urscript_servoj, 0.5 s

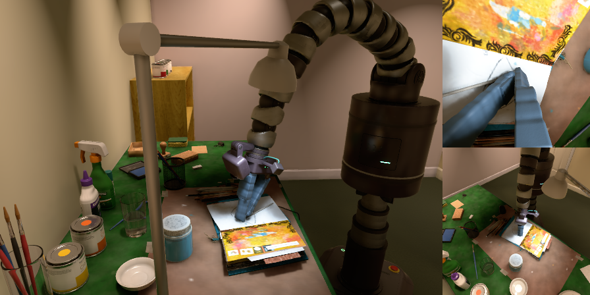R joints 22 22 4 20 7 5 67, 632 -265 25, 29 -7 -95, 93 -21 30, 0. Torso joints 237. Camera 1293 143 523, -76 -55 -34, -59 81 0
servoj([0.3822, 0.3905, 0.0636, 0.3507, 0.1233, 0.0906, 1.1704])
rq_move(255)
set_torso([0.237])

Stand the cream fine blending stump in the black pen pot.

servoj([0.3819, 0.3711, 0.0842, 0.3900, 0.1113, 0.0578, 1.1400])
rq_move(254)
